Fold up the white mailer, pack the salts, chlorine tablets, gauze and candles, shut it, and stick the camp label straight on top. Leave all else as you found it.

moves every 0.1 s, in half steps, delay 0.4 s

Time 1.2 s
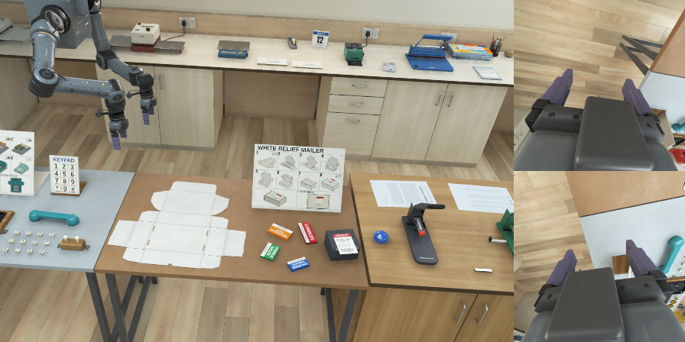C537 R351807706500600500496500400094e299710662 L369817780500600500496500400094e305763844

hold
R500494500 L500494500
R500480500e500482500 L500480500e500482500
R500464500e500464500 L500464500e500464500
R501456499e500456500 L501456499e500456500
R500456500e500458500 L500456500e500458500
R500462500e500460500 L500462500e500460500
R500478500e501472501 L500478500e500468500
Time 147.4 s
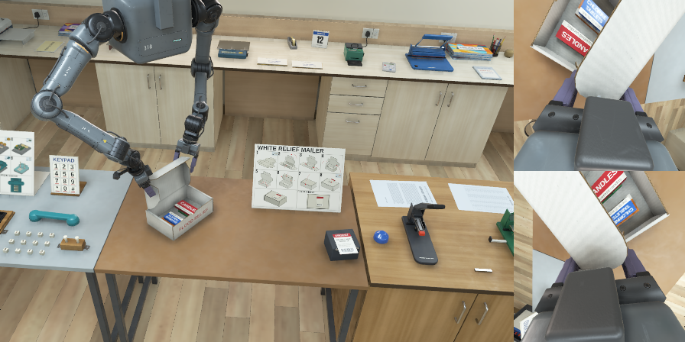C537 R397817635523593529541518410070e323705607 L427817672477593471404483522070e440738773

R544506485514554517500 L515506460513442519500
R544518479510538513500 L528518461510460513500
R542528478503518505497 L534528466505480507500
R535536477502506501500e543520499 L533534473
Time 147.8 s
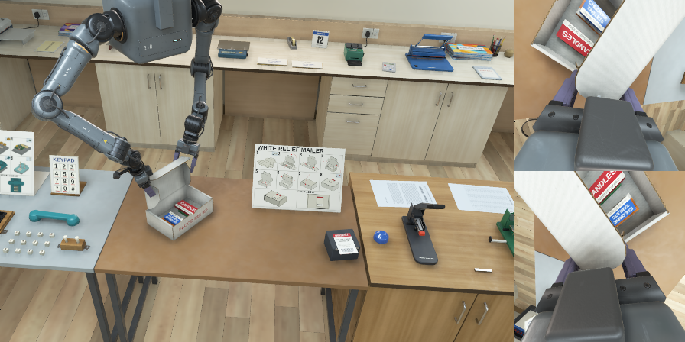C537 R398817635523593529537520409070e324705607 L428817671477593471403481516070e439738773

R526540478500500500496 L528540479
R522544480 L525546482
R518548481497500500503 L522546487
R513546485 L519546493
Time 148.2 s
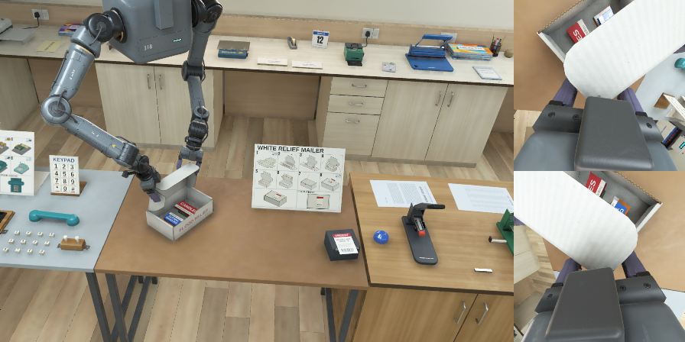C537 R407820630523593529507529404071e331711608 L433820663476593470406471484070e431739763

R507536488 L513536497
R502518494 L506518499
R500504500500500500500
R499500502500500500497
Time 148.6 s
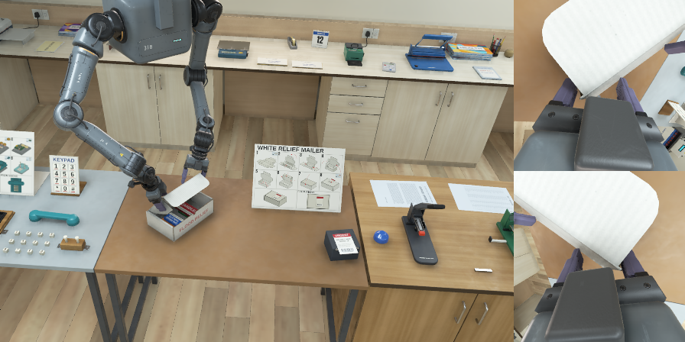C537 R412830626523593530507529405068e340716609 L438830659476592470406471484070e435741755

hold
hold
hold
hold
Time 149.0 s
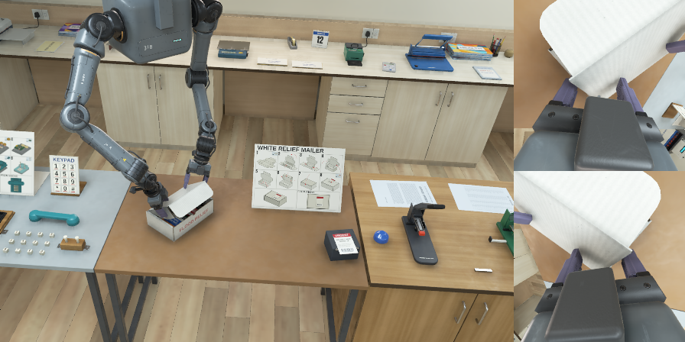C537 R413834624523593530507529405071e344718610 L440834658476592470406471484070e437742753

hold
hold
R500500500500500500526
hold
hold
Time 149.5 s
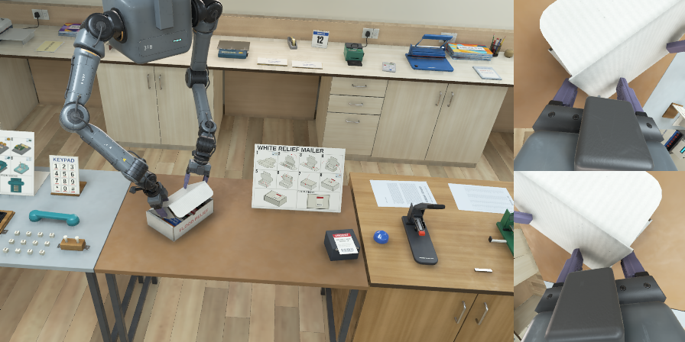C537 R413834624523593530507529405068e344718610 L440834658476592470406471484070e437742753

hold
hold
hold
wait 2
R498500499 L499500504505492497500
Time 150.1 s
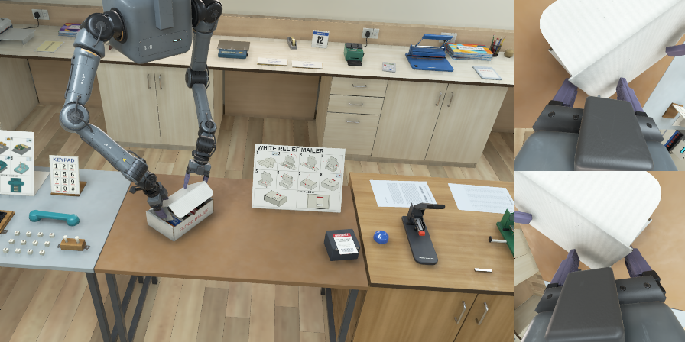C537 R413834624523593530507529405089e344718610 L440834658476592470406471484070e437742753

R494500495 L497498510511478493500
R490498494 L497498513516468490500
R487498494 L497496516517464489500
R490482481502506501500 L497496513517462489500
R493450455502516507500 L495496512520462488500
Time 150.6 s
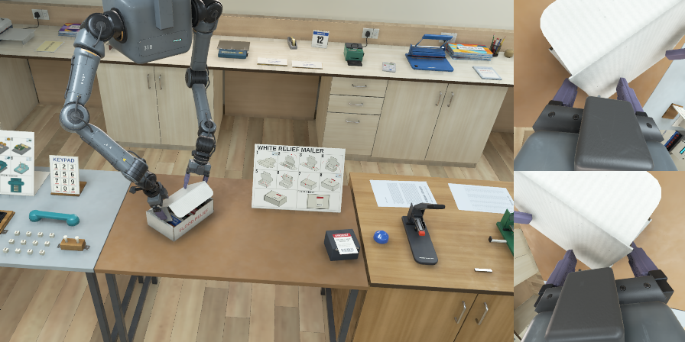C537 R413834624523593530507529404094e343718610 L440834658478593471406472481071e437742753

R514430436505528512500 L497496510520462488500
R552438434510542519500 L497496510517464489500
R586450441513550522500 L495496512519464490500
R600456448513550522500 L495496509520462488500
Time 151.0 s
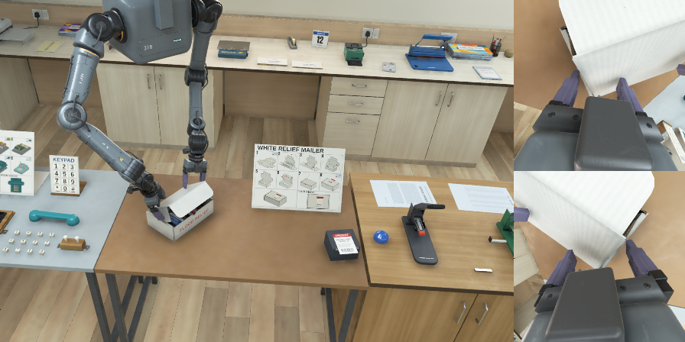C537 R411832622523593530505529405094e341716609 L439833661492597478413482454070e435741755

R605466462513546519500e610498493 L495496506516470490500
R613484490515538513500 L497498503507486495500
R613504524517526504500
R603522555517512496500
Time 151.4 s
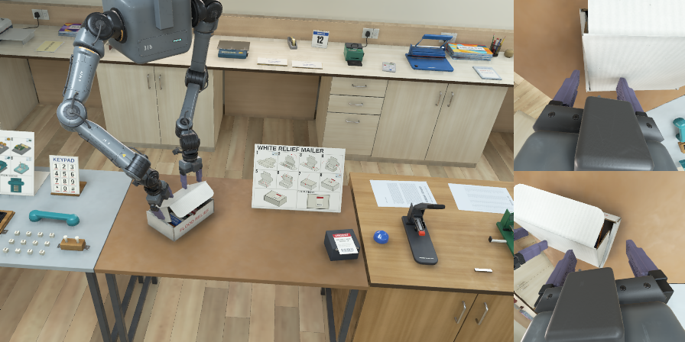C537 R421819608520593529473534410094e348713605 L438832664504600492429497430070e437742750

R577526554511504493500
R538514529
hold
hold
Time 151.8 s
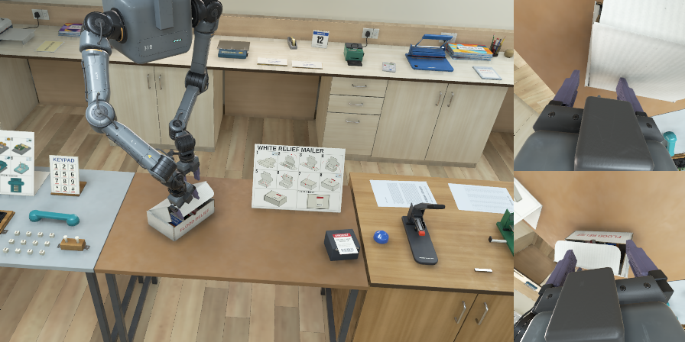C537 R442814604520592533446539425094e373714607 L437831664509600499439504421070e438742745

hold
R515520528500500500460
R529540558500500500460
R538548573500500500460
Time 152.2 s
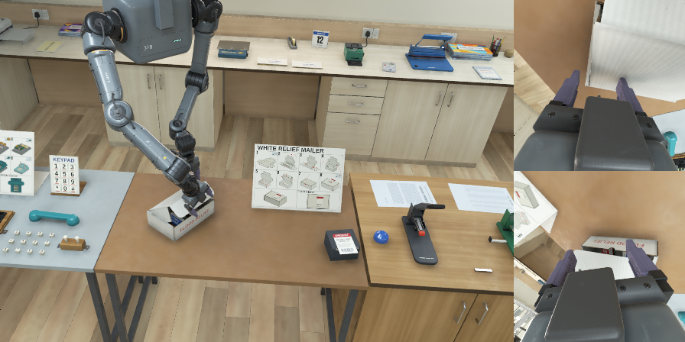C537 R455818613524589539445545430094e384715612 L437831665509600499439505421070e438742745

R531544565498502499500
R507530548498502499460
R478518529500500500460
R473516517500500500460 L500502500
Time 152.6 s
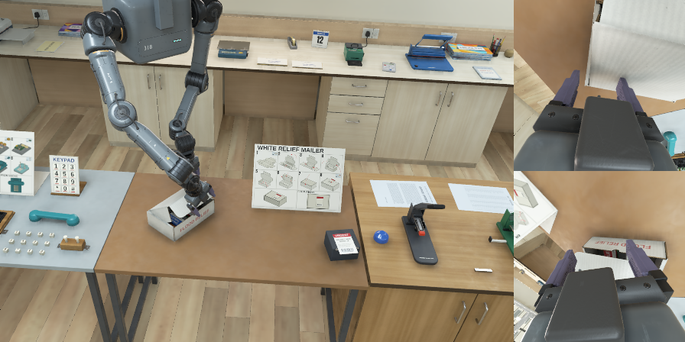C537 R458823619524589539445546430094e387718616 L437831664509600499439504421070e438742745

R482522516500500500460
R483522517500500500470
R480522517
R477520515
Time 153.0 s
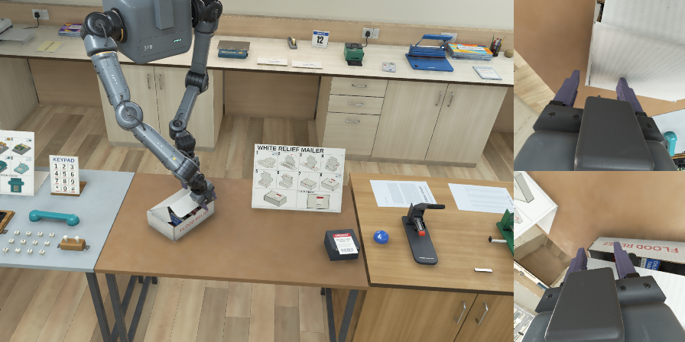C537 R461829629524589539445545430051e388722622 L437831664509600499439504421070e438742745

R479514516
R475512518
R476510519
R485506511
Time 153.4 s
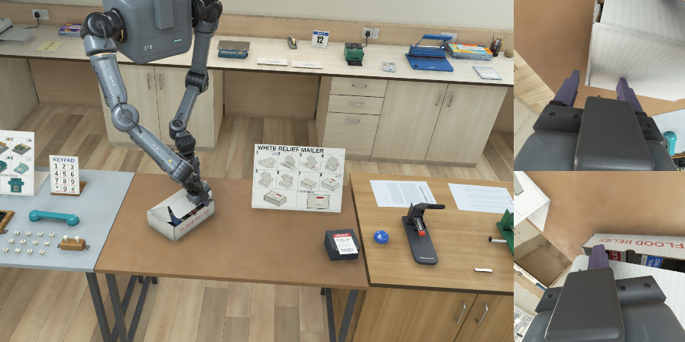C537 R456835633524589538445545430000e385725624 L437831664509600499439504421070e438742745

hold
hold
hold
R500502500 L500502500503498500500
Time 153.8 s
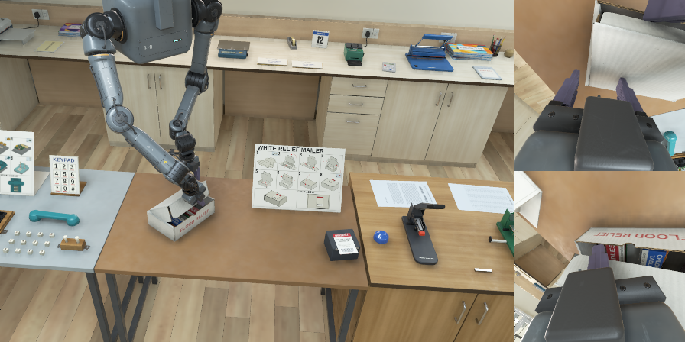C537 R451837637524589538445545430000e379727624 L437831664509600499439504421070e438742745

R501504498 L500504500
R505508497 L504508498
R505512497 L507512495
R505508497 L509516495
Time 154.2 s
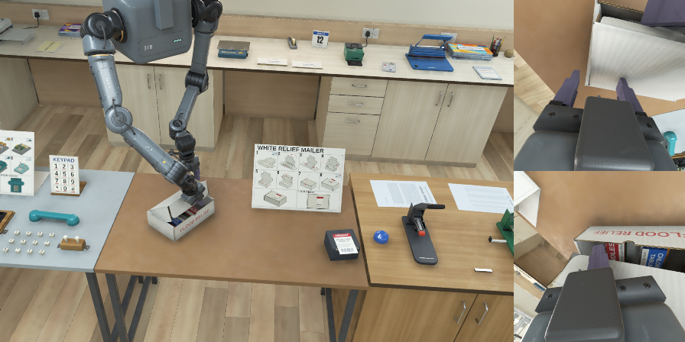C537 R451838637524589538445545430000e379727624 L437831664509600499439504421070e438742745

R504502495 L508516494
R505500497 L508516494
R505500494 L508518494
R507496482 L508518494
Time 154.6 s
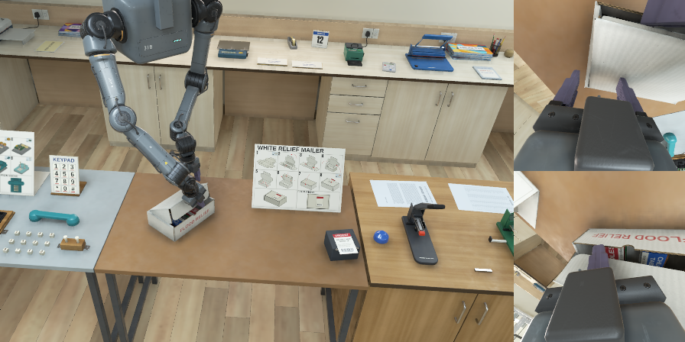C537 R451840637524589538445545430000e382727626 L438833664509600500439505421070e437742744

R509492471 L508520494
R506484468493500505500 L508522494
R496478473485500511500 L505522497
R470486486482500516500e459496471 L503520500
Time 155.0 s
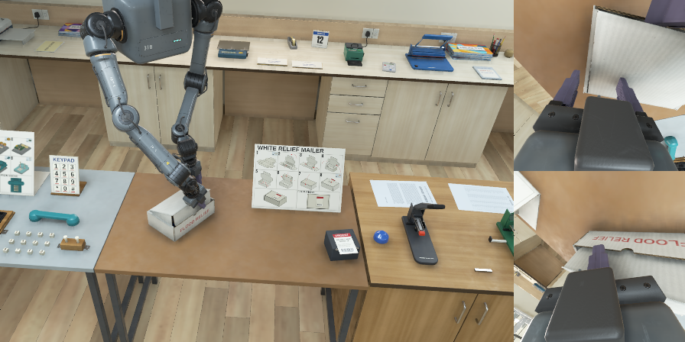C537 R453840635524589538445545430000e385726626 L439836663508600500439505421070e437742741

R452500499480500517500 L502516501e506500492
R449514504482500516500 L500512500e511502496
R462524505485500511500 L502508501e510502498
R476528504492500506500 L502506501e507500498
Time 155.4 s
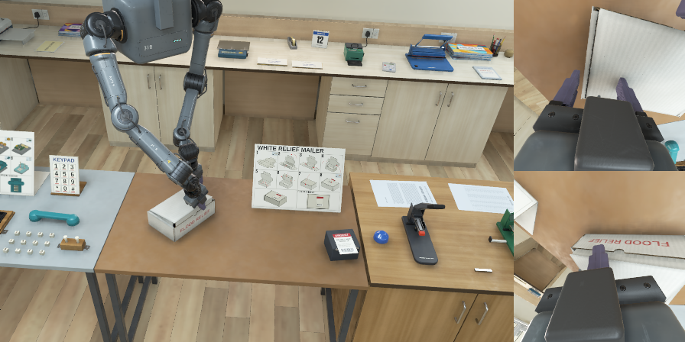C537 R452836629519593532442537427000e385724623 L441841661509600500439505421070e436741738

R489526501
R499522502 L502506501
R500520500
R500512500
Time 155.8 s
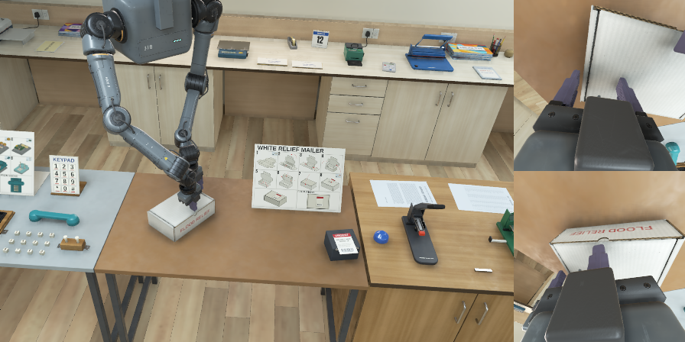C537 R443840630509598520439522423000e378726621 L441842661508600499439505421070e438742737

hold
hold
R498476496500500500535 L505474504501500498460
R494448492 L508444509501500498460
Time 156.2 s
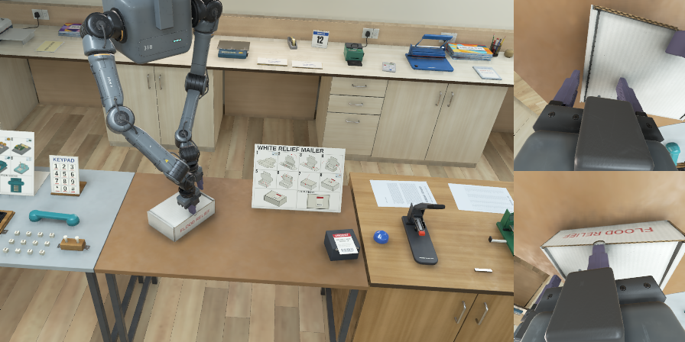C537 R442844630509598520439521423000e380726624 L441843661508600500439505421070e438741737

R493434489 L506432508500500500460
R489434485500502497500 L509434502497504497500
R470434462503510487500 L534440466484520484460
R446434434505520475500 L556446427470536470460
R433434418507526470500e353458460 L559444408463544466467
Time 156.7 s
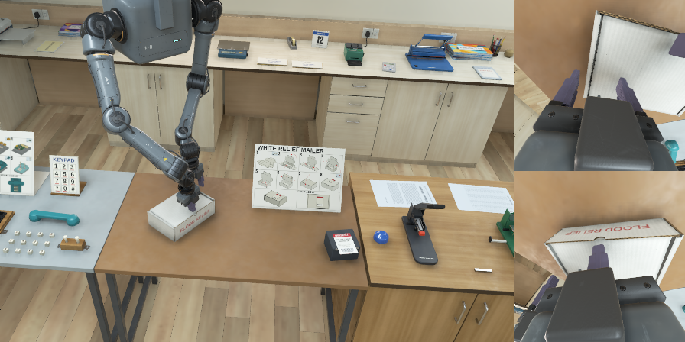C537 R441838629509598520439521423000e376726620 L442837662509600500439505421070e440742741

R435432419509526468500 L553440412463546466500
R437432419507526467500 L545432418463546466500
R436432418507526467500 L537426421463546466500
R434432416506524468500 L528422427463548466500
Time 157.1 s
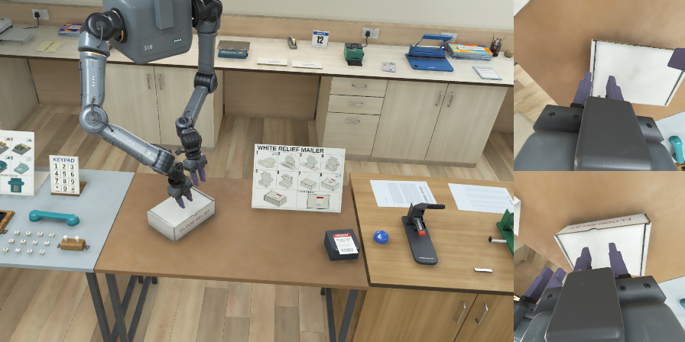C537 R437826623517597520437526427035e355721612 L448825658516598490432504427030e450743745

R437430416506524468500 L520418433463550469500
R436430418507526467500 L512416442465552470500e578478510
R433430415507526467500 L506412453463552472500e582472511
R434428414507526467500 L501406462464554475500
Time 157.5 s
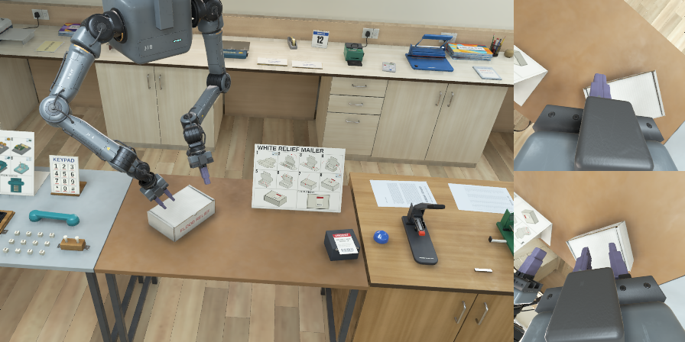C537 R422811605543589518432545442035e327709608 L459810638531584455412508454000e465742745

R434428414507526467500 L496400473467556477500
R433430415506526468500 L494392482469556484500
R431430414506526468500 L492388491472556490500
R431428414506526468500 L492382501477554494500e592430509
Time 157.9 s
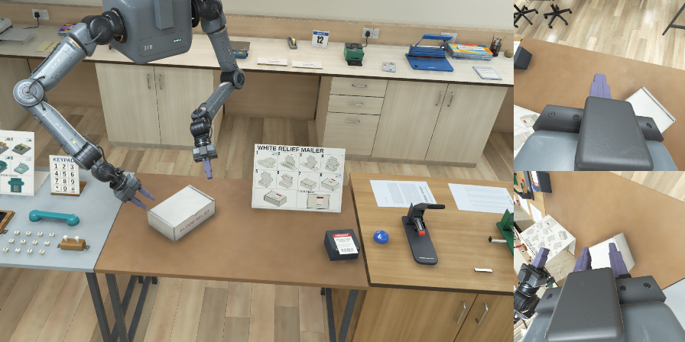C537 R406793584568573511436565459035e309696610 L463789623522556420403524491000e482737747

R430428413504526467500 L492378506483552499500e587424502
R430428413504524467500e488488508 L491378508490546502500e574428496
R428428414507524467500 L489380509496542505500e563432490
R427428413507526467500 L485380511501538506500e554434482
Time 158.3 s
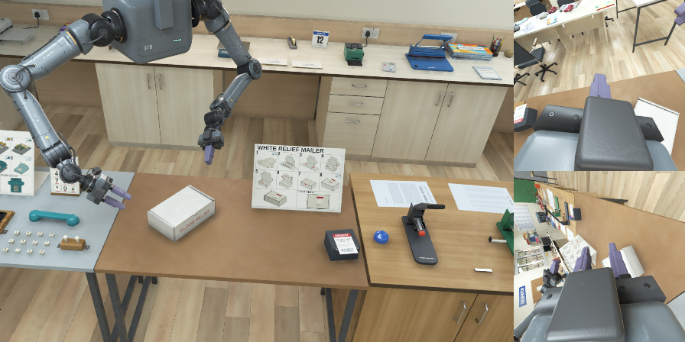C537 R393780568582557500445579473035e299685612 L461768619495536407409537520000e501727751

R427430416506526468500 L483380514506534505500e546436476
R426428414506526468500 L479382516510530503500e541436469
R425428411506528468500e500552528 L477384518513526503500e536434463
R424430413506528468500e504554529 L474386522518524500500
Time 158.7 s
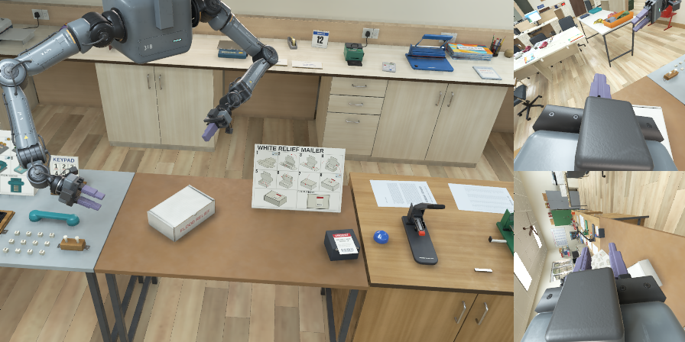C537 R375762546593533484464593487035e296681614 L459738620458526413424542550000e518711750

R428436421504526470500e514548517 L471388528522520495500
R456458450503516481500e512532507 L469392531525512489500
R486488486e504512501 L469396537528506485500
L470398542531498479500
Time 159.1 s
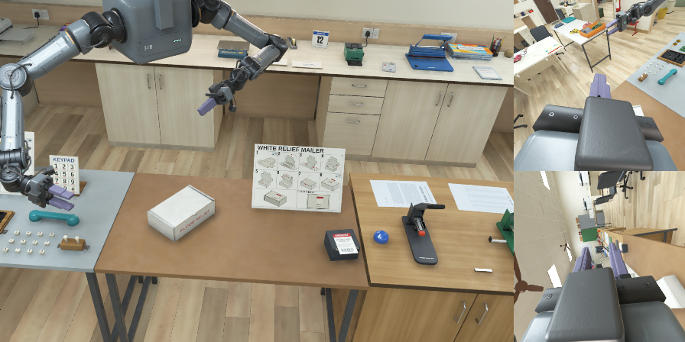C537 R359746527593512467486599497035e296689619 L454713624438529427436536568000e527697744

L474408541529492475500
L484444526518492481500
L494480508
R500500500
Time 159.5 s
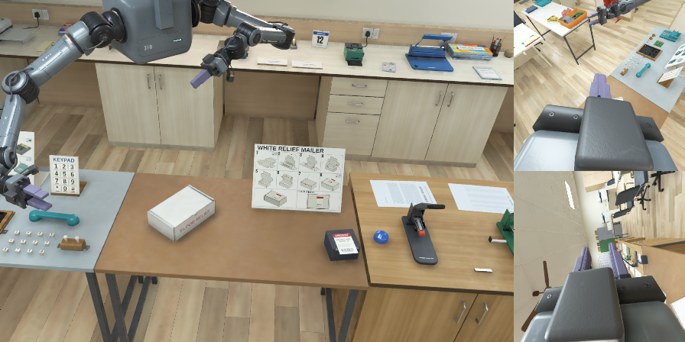C537 R349737516590500456500600500035e297696621 L448692631434544439446528579000e533678733

hold
hold
L500500500
hold
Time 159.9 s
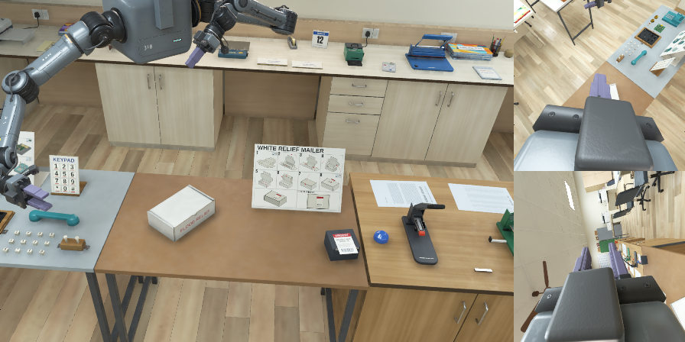C537 R349737516590500456500600500035e297696622 L444677638444563446446522581000e533661722

L498498499
hold
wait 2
B500500501
B501499507
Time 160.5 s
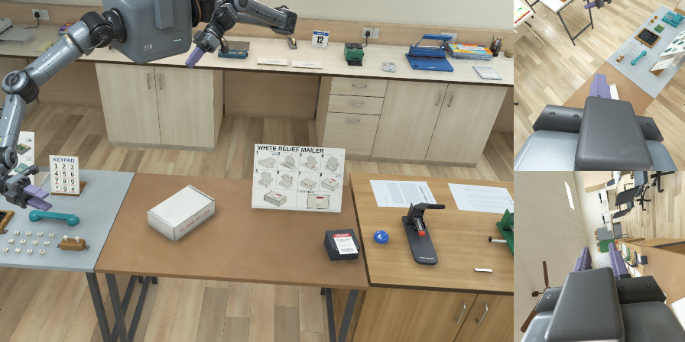C537 R349737516590500455500600500035e297696621 L444676638444562446446522581000e533661722

B503497515
B505496524
B506495532
B507494540
B508492547
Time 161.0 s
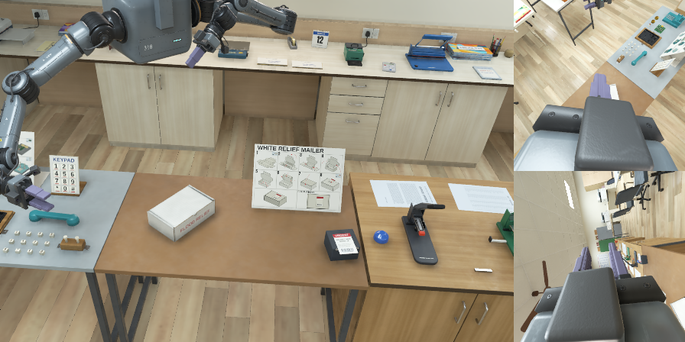C537 R352737515590501457500600500035e298696620 L445676638445562445445522580000e532661723

B510491553
B511490558
B512490564
B513489569
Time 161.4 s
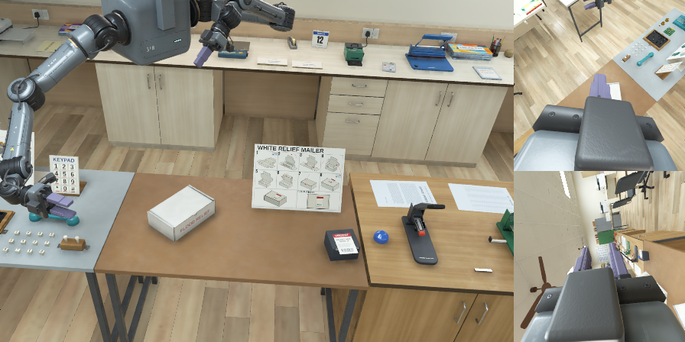C537 R370737509594500465500600500035e308696608 L451676639450562440438522575000e531661732

B513489573
B514488576
B515488578
B515488580
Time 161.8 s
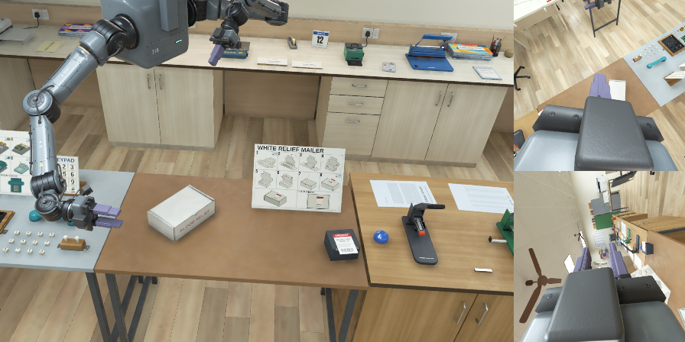C537 R414737500599500485500600500035e329696587 L466676645463562431423522561000e526661749

B515488580
B515487580
B514487579
B514488577
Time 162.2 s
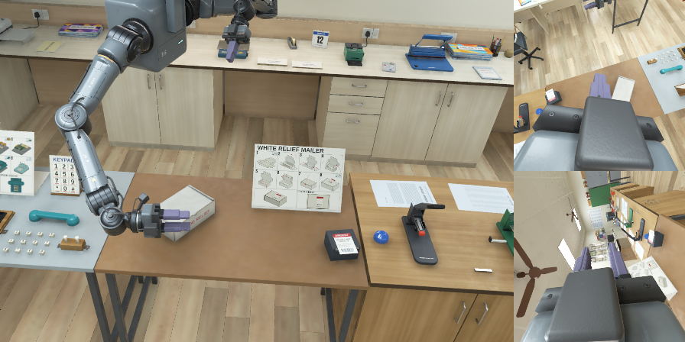C537 R466737502600500509500600500035e361696566 L482676655481562424411522541000e515661770

B514489574
B513489571
B512489566
R498502500500500500500 B511490561
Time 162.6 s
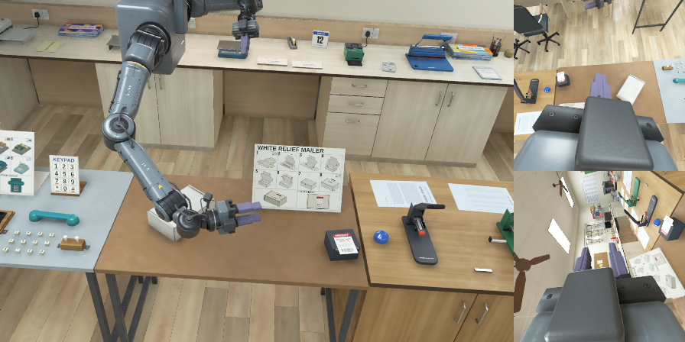C537 R517737516594500534500600500035e400696553 L495676668500562422404522517000e498661789

B510491556
B509492550
B508493542
B507495535
